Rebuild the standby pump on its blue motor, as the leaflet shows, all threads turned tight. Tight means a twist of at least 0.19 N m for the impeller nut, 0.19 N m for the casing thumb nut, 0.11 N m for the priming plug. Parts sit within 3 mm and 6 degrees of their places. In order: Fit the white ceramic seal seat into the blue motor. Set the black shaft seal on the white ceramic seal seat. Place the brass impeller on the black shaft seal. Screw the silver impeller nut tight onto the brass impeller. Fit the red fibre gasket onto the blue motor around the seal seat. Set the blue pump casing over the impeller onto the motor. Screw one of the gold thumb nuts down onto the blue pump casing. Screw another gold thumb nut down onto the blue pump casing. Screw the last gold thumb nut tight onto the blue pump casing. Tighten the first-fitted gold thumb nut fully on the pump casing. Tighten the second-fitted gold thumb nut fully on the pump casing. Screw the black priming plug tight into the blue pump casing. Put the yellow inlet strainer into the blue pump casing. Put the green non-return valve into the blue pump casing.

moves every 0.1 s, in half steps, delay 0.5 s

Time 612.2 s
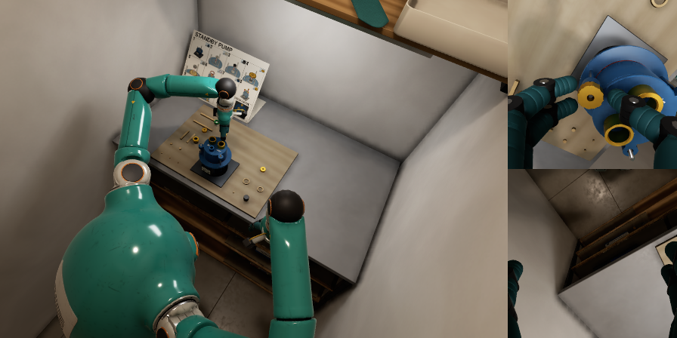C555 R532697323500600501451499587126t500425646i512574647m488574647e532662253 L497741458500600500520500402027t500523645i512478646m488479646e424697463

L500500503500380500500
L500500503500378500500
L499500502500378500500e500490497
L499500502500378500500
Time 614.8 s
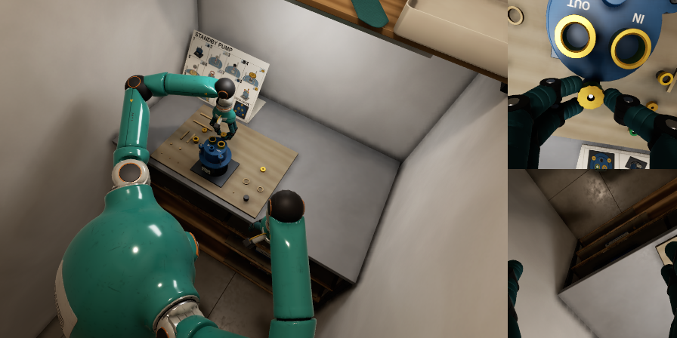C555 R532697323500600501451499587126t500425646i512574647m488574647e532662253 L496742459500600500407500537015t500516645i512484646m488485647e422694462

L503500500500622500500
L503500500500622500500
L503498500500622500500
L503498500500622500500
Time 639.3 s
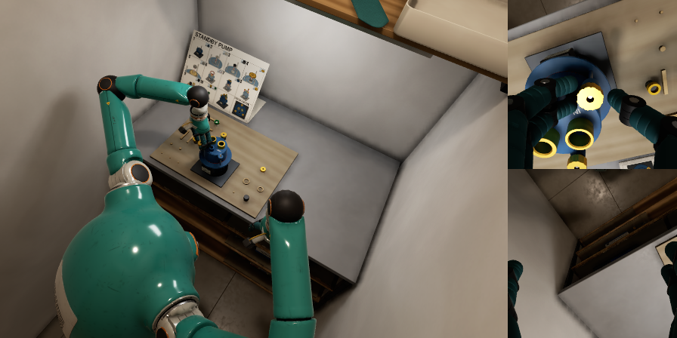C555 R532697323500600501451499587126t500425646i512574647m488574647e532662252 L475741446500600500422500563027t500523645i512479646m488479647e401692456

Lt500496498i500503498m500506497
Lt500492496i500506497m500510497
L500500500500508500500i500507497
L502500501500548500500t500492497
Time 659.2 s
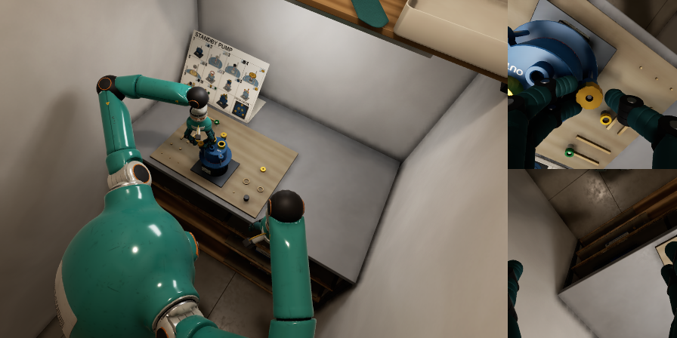C555 R532697323500600501451499587126t500425646i512574647m488574647e531662252 L475742445501600500400501498022t500520645i512479647m488483645e401692456

L503500500500386500500m500501500
L503500500500388500500
L502500501500388500500t500501500
L502500501500386500500
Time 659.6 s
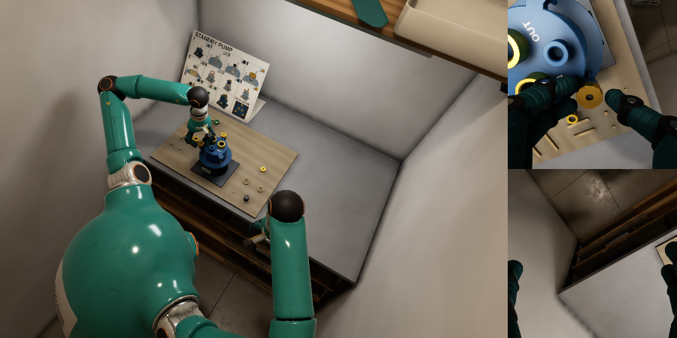C555 R532697323500600501451499587126t500425646i512574647m488574647e531662252 L475741445500600500427500432024t500520645i512480646m488478646e401692456

L503500500500386500500
L503500500500386500500t500501500
L502500501500386500500
L500504503500386500500
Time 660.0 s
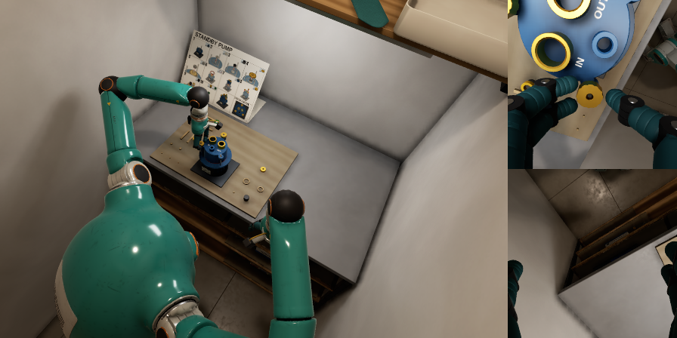C555 R532697323500600501451499587126t500425646i512574647m488574647e531662252 L475741445500600500501500400025t500521645i512479647m488479646e402693457

L500506503500394500500t500497500i500504500m500504500
L502504501500432500500t500496500i500505500
Li500505500m500505500
L500500500t500496500i500505500m500505500
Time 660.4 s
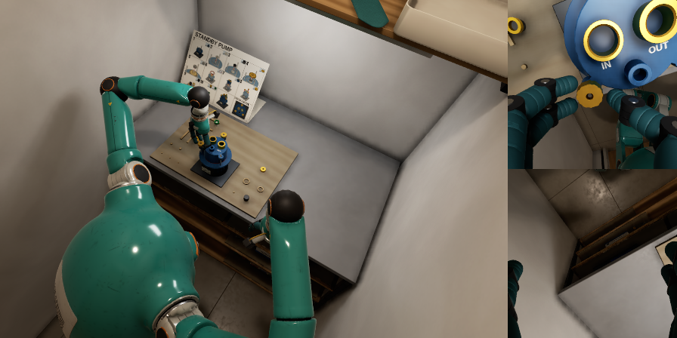C555 R532697323500600501451499587126t500425646i512574647m488574647e531662252 L476741445500600500575500434026t500522645i512479647m488479646e403694458

Lt500496500i500505500m500505500
L500500500500500500500t500501501i500502500m500499500
Lt500496499i500503499m500503499
Lt500492496i500507497m500507497
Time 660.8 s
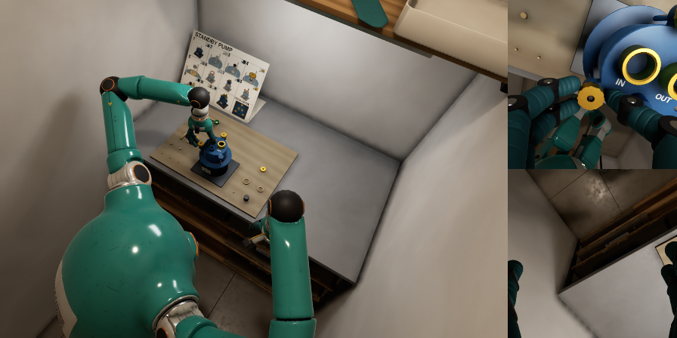C555 R532697323500600501451499587126t500425646i512574647m488574647e531662252 L476742445500600500598500479020t500520645i512482647m488482646e402694458

L500502500500508500500t500491496
L498500499500546500500t500491497i500508497m500508498
L500500497500590500500m500507498
L500500497500610500500
L498500499500614500500t500491497
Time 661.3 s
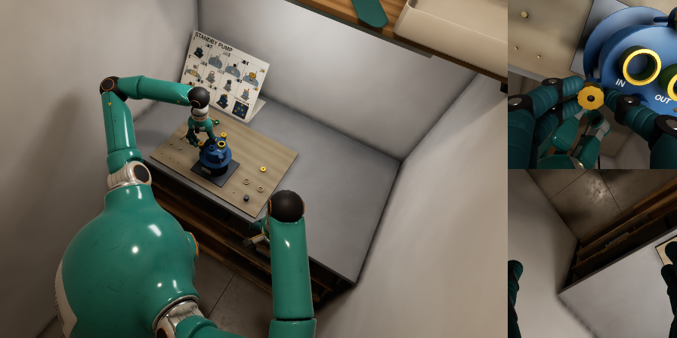C555 R532697323500600501451499587126t500425646i512574647m488574647e531662252 L476742445500600500598500480016t500517645i512485647m488484647e402694457

L498500499500614500500t500492497
L498500499500614500500
L498500499500614500500t500490496i500508497m500508497
L498500499500614500500t500489496i500510497m500509497
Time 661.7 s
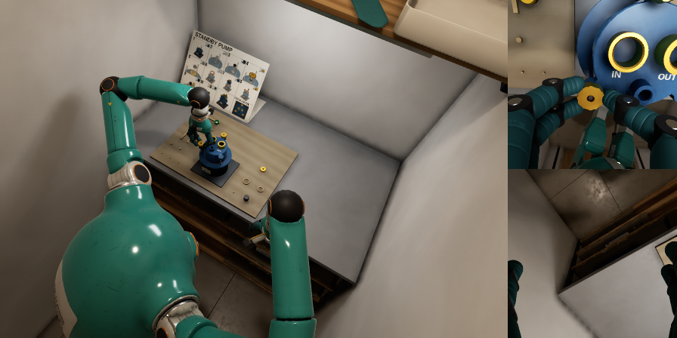C555 R532697323500600501451499587126t500425646i512574647m488574647e531662252 L476742445500600500573500432014t500517645i512485647m488485647e402694458

L497500500500614500500t500490496i500509497m500507497
L497500500500614500500t500492497i500508498m500506498
L497500500500616500500
L499502502499616502500t500491497i500508497
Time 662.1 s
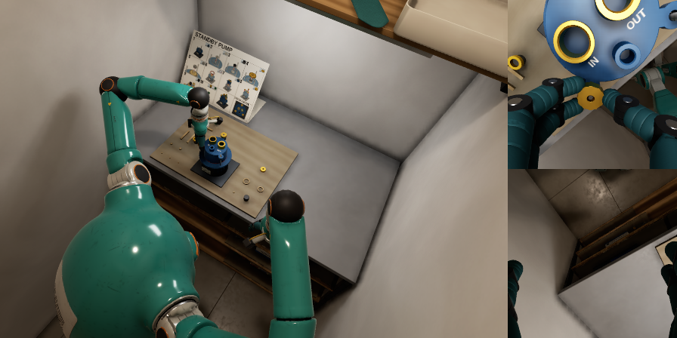C555 R532697323500600501451499587126t500425646i512574647m488574647e531662252 L475742445500600500498500400014t500517645i512485647m488485646e402694457

L499502502499614502500t500490496i500510496m500508497
L499500502499606502500t500489496i500511496m500509497
L498500499500568500500t500488495
hold
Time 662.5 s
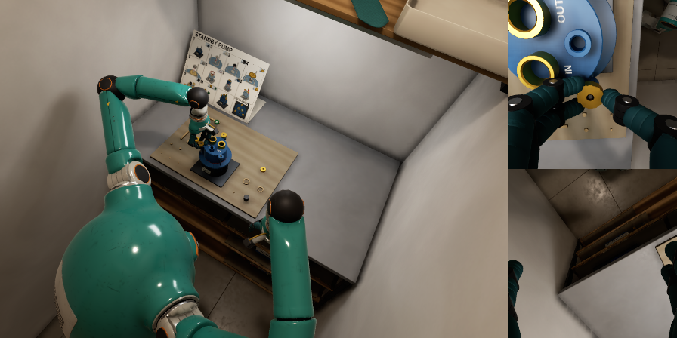C555 R532697323500600501451499587126t500425646i512574647m488574647e531662252 L475742445501600500432501427014t500516645i512485647m488485646e401692456

L498502499500506503500
hold
L498502499499500502500
hold
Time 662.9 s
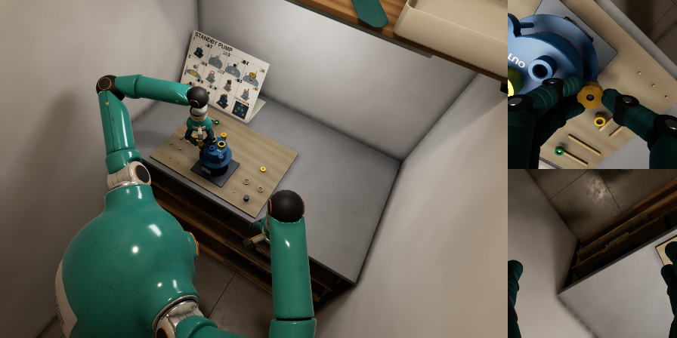C555 R532697323500600501451499587126t500425646i512574647m488574647e531662252 L475742445501600500400501499014t500516645i512485647m488486646e400691456

hold
Lt500491497i500509497m500506498
Lt500497499i500503499m500502499
Lt500501500i500499500m500499500
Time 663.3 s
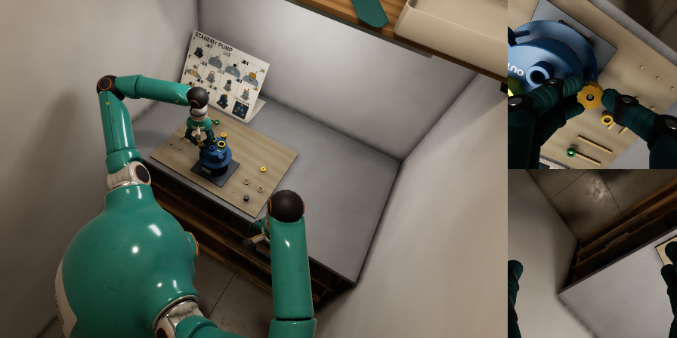C555 R532697323500600501451499587126t500425646i512574647m488574647e531662252 L475742445501600500400501501013t500516645i512485647m488486647e401691456

Lt500502500i500498500m500498500
Lt500503500i500497500m500496500
Lt500504500i500496500m500495500
Lt500505500i500494499m500492500
Li500496499m500491500
Lm500490500
Lm500490501
L503500500m500490501
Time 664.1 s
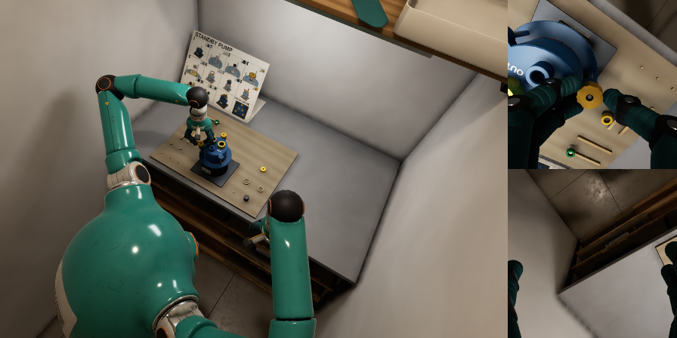C555 R532697323500600501451499587126t500425646i512574647m488574647e531662252 L475742445501600500400501501018t500519645i512482647m488485647e400691456

L503492500m500490501
L502484501m500490502
L502476501m500492502
L502474501
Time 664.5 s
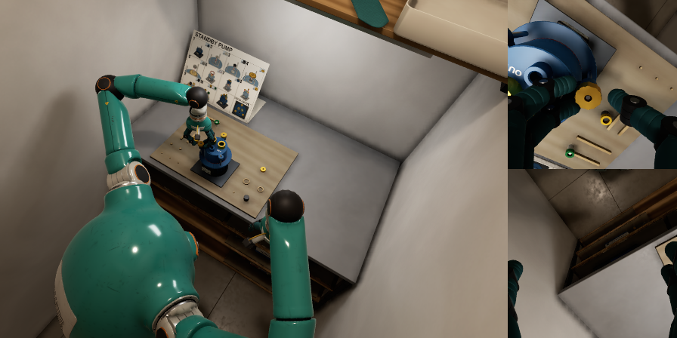C555 R532697323500600501451499587126t500425646i512574647m488574647e531662252 L474742445501600500400501501027t500523645i512477646m488481645e400691456

L500482500m500502500
L499494502m500506499
hold
hold
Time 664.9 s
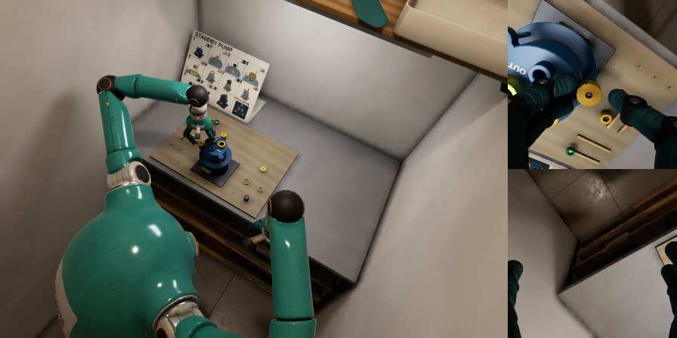C555 R532697323500600501451499587126t500425646i512574647m488574647e531662252 L475739445501600499400501501031t500523645i512477646m488472647e401693457

L523490500500476500500t500503500i500497500m500499500e546546526
L547478502500454500500e587574542
L566474501500440500500e605556533
L584484501502418501500e612534521
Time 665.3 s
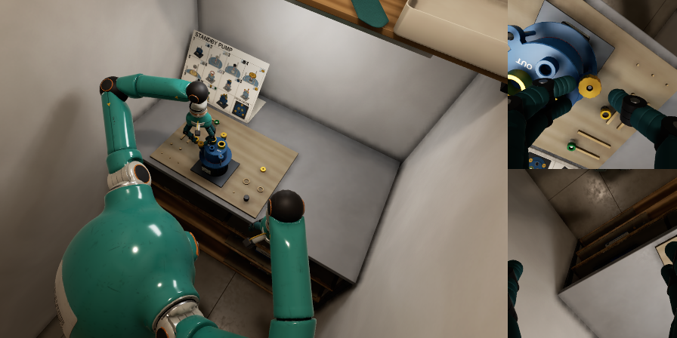C555 R532697323500600501451499587126t500425646i512574647m488574647e531662252 L475736445500600499400500501030t500523645i512477646m488475647e402694457

L601498499502398501500e613518509
L608522497500392500500e591492499
L607544498501394498500e570474492
L601564502501398498500e563478489
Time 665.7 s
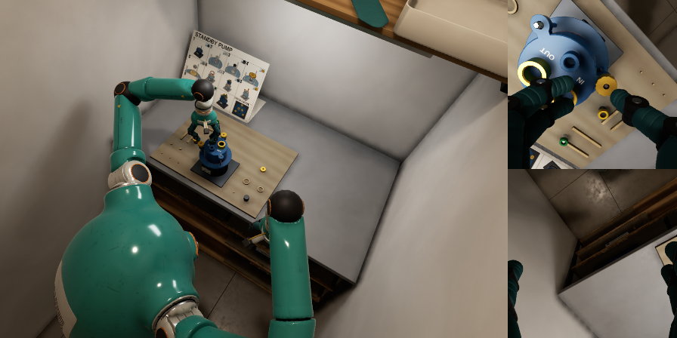C555 R532697324500600501451499587126t500425646i512574647m488574647e531662252 L483733446501600499404500473034t500526645i512475646m488475646e416704463

L596580502500404497500
L596586502500406497500
L594590501500406497500
L594584501500406497500
